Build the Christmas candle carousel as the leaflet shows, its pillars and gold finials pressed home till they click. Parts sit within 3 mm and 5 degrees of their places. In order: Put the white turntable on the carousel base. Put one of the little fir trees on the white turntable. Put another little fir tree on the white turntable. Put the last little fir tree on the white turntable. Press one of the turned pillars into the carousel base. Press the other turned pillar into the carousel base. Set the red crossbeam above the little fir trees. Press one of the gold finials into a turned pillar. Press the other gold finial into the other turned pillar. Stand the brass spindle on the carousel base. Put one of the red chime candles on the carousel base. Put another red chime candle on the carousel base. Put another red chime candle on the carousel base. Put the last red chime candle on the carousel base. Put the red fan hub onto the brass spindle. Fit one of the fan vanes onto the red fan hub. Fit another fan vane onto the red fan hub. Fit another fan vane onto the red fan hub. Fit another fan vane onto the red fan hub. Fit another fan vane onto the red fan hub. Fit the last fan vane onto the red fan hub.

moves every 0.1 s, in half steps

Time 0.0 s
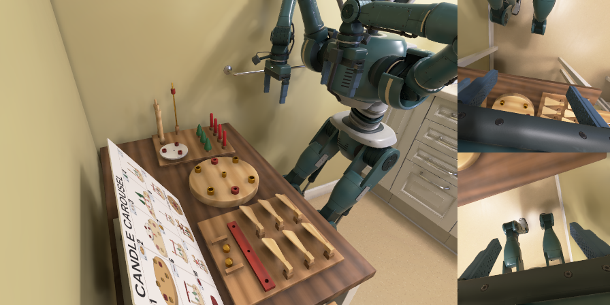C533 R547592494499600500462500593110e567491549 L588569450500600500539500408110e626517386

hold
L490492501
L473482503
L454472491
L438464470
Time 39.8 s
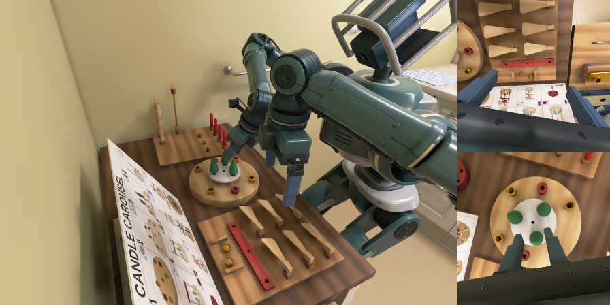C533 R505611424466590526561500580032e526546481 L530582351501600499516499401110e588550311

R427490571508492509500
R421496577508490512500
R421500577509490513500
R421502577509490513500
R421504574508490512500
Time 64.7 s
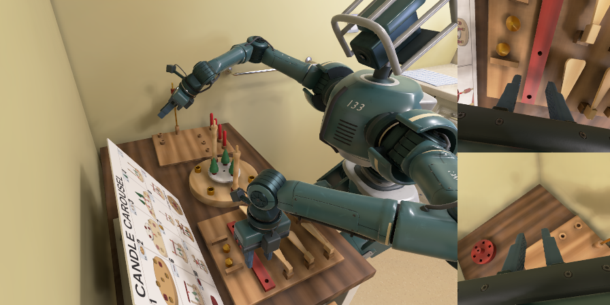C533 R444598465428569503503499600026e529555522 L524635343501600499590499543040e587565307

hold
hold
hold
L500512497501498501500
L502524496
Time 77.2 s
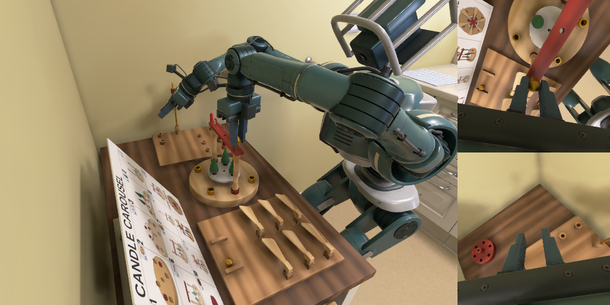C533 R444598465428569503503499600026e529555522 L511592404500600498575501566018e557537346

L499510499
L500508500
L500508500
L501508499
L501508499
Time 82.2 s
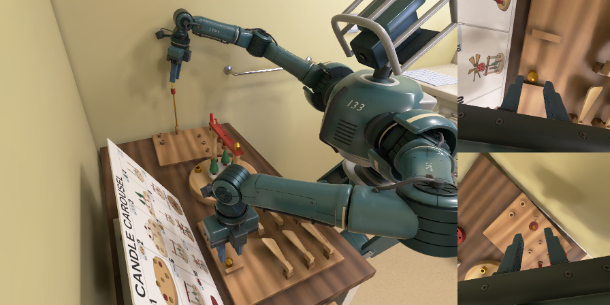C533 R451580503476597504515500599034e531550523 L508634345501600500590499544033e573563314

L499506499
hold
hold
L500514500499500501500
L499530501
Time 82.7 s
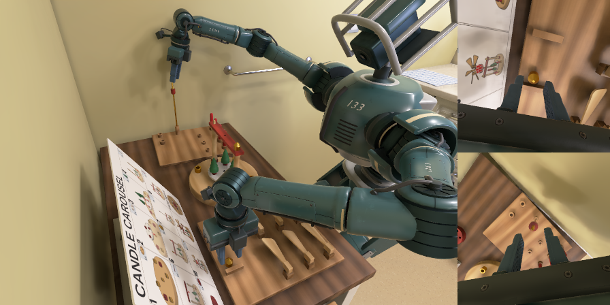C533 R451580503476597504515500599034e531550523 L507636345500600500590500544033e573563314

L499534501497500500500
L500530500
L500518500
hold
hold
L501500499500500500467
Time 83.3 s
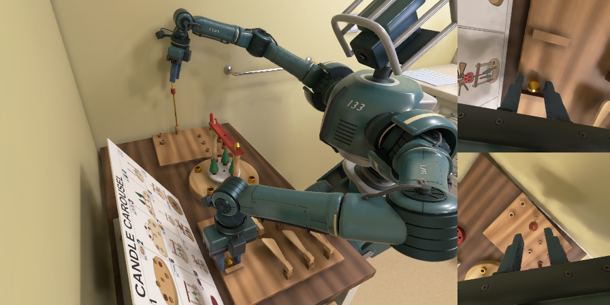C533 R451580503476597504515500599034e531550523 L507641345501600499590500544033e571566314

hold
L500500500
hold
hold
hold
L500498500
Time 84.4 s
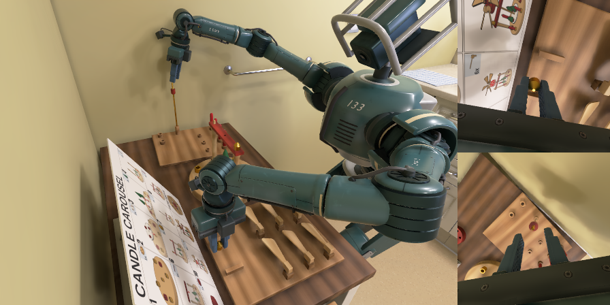C533 R451580503476597504515500599034e531550523 L499630351501600499587500550017e567562319

L463442579501480501500
L469442588499478501500
L475444592500476500500
L481448595500476500500
L482450594501478501500
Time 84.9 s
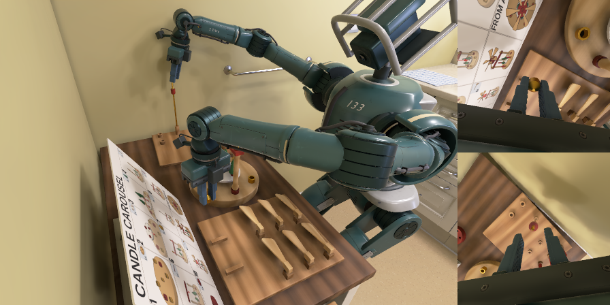C533 R451580503476597504515500599034e531550523 L492615376500600498574501567017e555554334

L484450595501478501500
L485450597500476500500
L486452598500476500500e475470582
L489452599500478500500
L491452597501478501500
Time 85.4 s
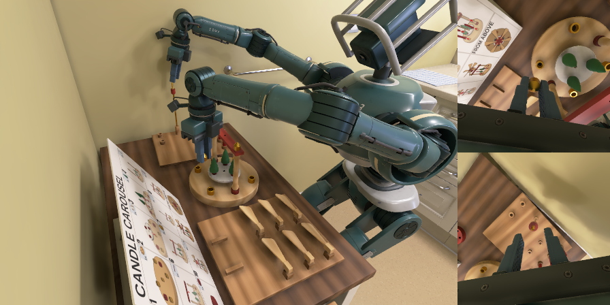C533 R451580503476597504515500599034e531550523 L487602402500600498558501582017e547547355

L492456599501478501500
L493456600500478500500
L496458600500478500500
L502462601500478500500
L509468600500478500500
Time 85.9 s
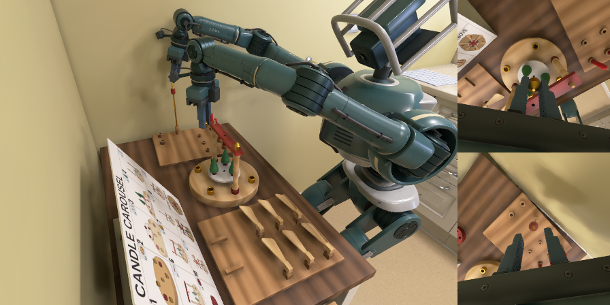C533 R451580503476597504515500599034e531550523 L486590430500600499539501592017e544545381

L521480589499482501500
L529494568499490501500
L529510541501496501500
L523520520
L512516505
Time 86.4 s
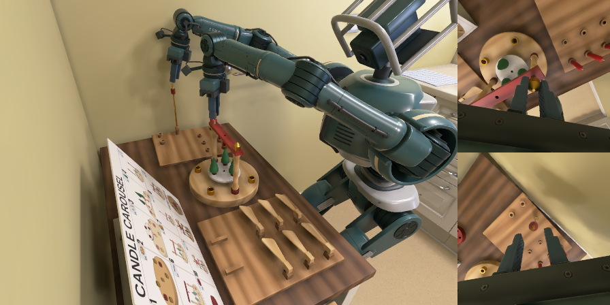C533 R451580503476597504515500599034e531550523 L492591443499600498532502595017e545545391

hold
hold
hold
L499502499
L497504500
L496508498
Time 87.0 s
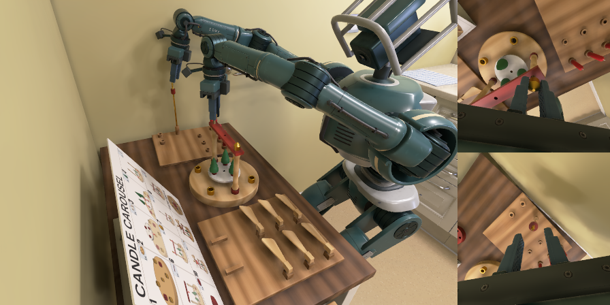C533 R451580503476597504515500599034e531550523 L492592443499600499532502595017e545545391

L499508499
L500506500
L500506500
L500506500
L500506500
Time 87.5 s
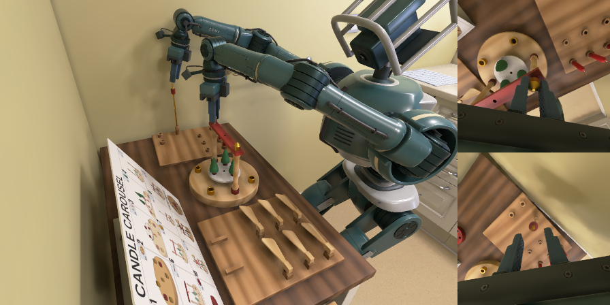C533 R451580503476597504515500599034e531550523 L492594443499600498533502595017e545546390

L500508500
L500510500
L499508499
hold
hold
L500504500
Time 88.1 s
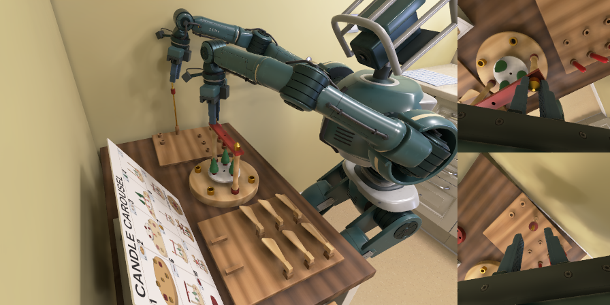C533 R451580503476597504515500599034e531550523 L492595442499600499533502595017e544546390

L500508500
L500510500
L500510500
L500514500
L500516500499500499500
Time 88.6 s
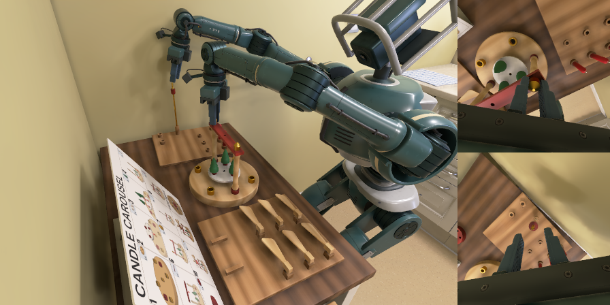C533 R451580503476597504515500599034e531550523 L492596442499600499532502595017e544546389

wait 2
L499510499
L499506499
L499504499
L499502499
L499500499
hold
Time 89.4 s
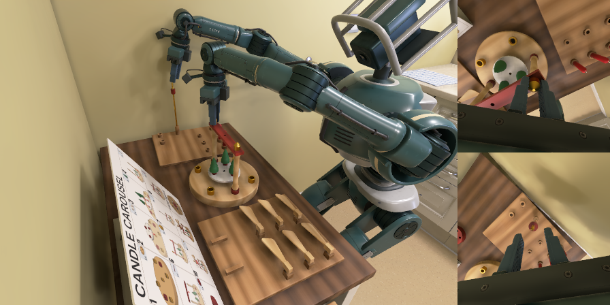C533 R451580503476597504515500599034e531550523 L492596443500600498532502595017e544547390

hold
L499500499500500500511
R501500499500498500500 L499498499
L500480500
L501460499
L502452485
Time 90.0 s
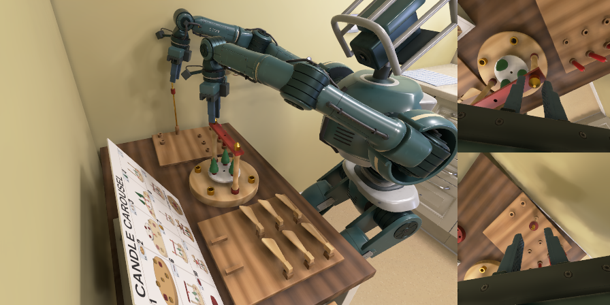C533 R451580503476597504514500599034e532550523 L492592442500600498532502595028e545545390

L503458462
L504472432
L505488410e510472413
L507498397
L510506394
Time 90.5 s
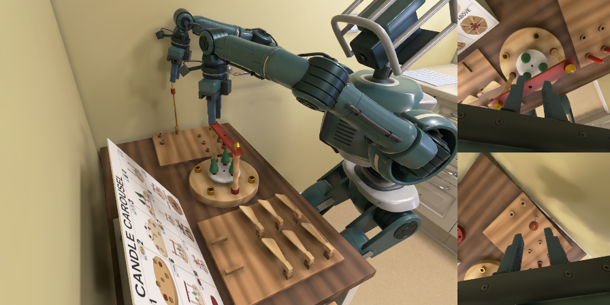C533 R451580503476597504514500599034e532550523 L494586423500600499532501595028e548538372

L508510396
L507512394
L508514396
L507516394
L507518394e532508425
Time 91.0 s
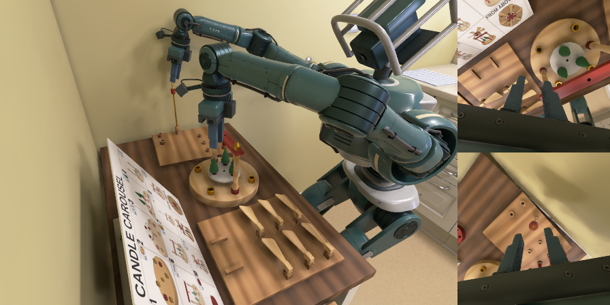C533 R451580503476597504514500599034e532550523 L497589395500600499532501595028e554539348

L508520396e533510430
L508520398e535516434
L507524400e533522438
L505530407e531524445
L506534417500500500500e528522453
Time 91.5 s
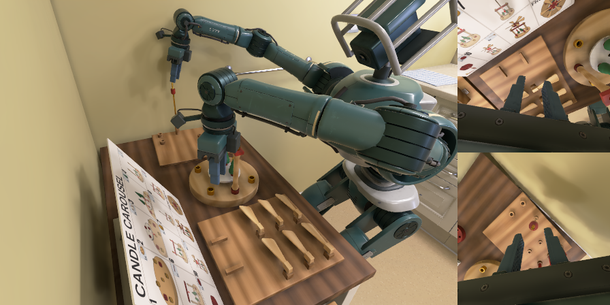C533 R451580503476597504514500599034e532550523 L499596367500600499532501595028e564544330

L504534442
L503530468
L501518489
hold
hold
hold
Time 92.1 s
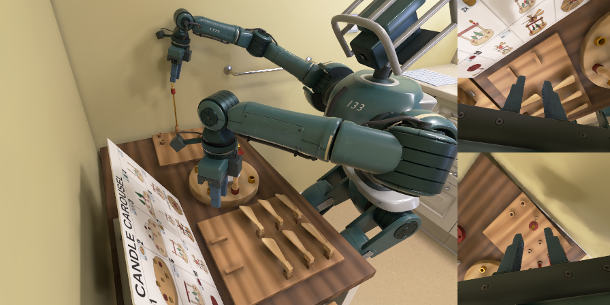C533 R451580503476597504514500599034e532550523 L500602359500600499533501595028e567548325

R496514501
R493528501 L500500500
R490536501
R490536501
R491538502
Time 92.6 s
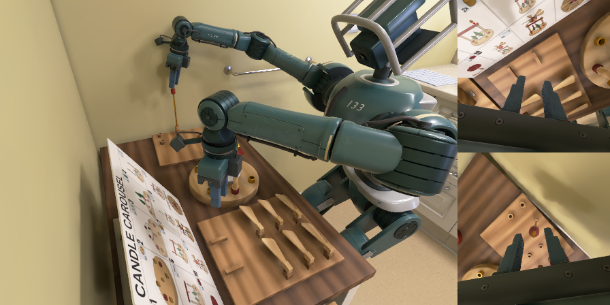C533 R449587503476597504514500599034e531553524 L500602359500600499533501595028e567547325

R491538502
R493532501
R496524501
R497512500
hold
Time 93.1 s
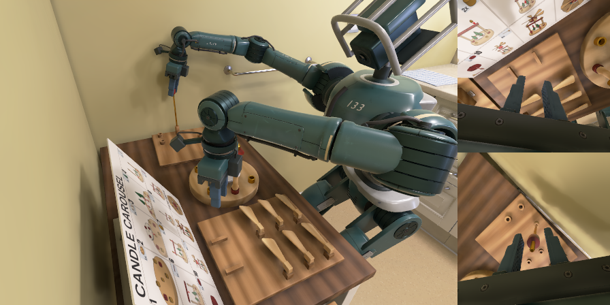C533 R447594503476597504514500599034e530556525 L500602359500600499533501595028e567548325

hold
R500500500499500499477
hold
hold
hold
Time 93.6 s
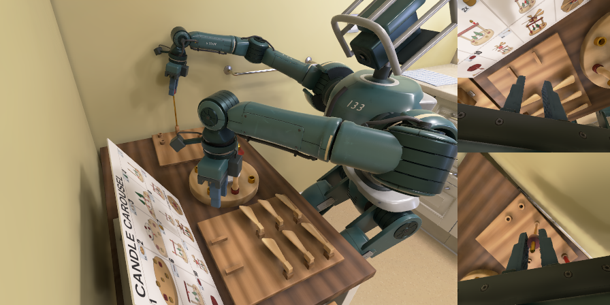C533 R447594503477597503514500599017e530556524 L500602359500600499533501595028e567548325

R500498500
R500482500
R500466500
R500456500500500500490
R499454499
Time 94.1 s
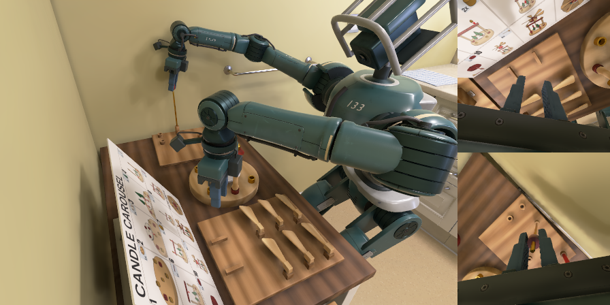C533 R447588503477597503514500599017e529554522 L500602359500600499533501595028e567548325

R492456491
R487456477501498501500
R491452451501490501500
R502446428501484501500
R517446415500480500500
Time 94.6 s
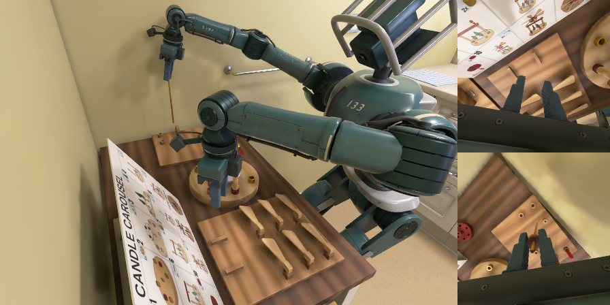C533 R446575493476597502507500600017e527548510 L500602359500600499533501595028e567547325

R530448408500476500500
R540450410500474500500e512466481
R546452410500474500500e514466482
R550456412500476500500e514470482
R551458411500476500500
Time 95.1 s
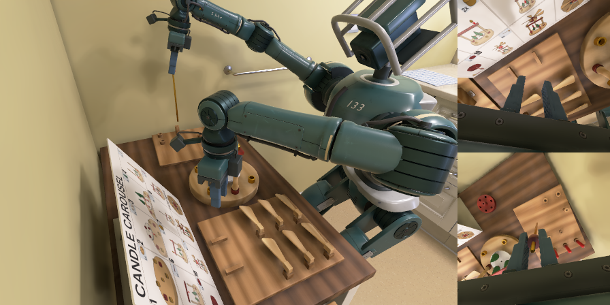C533 R457562469476597497484499599017e530540503 L500602359500600499533501595028e567548325

R556458412500476500500
R558458412500474500500
R560460414500474500500
R560460414499474499500
R561462415499476499500
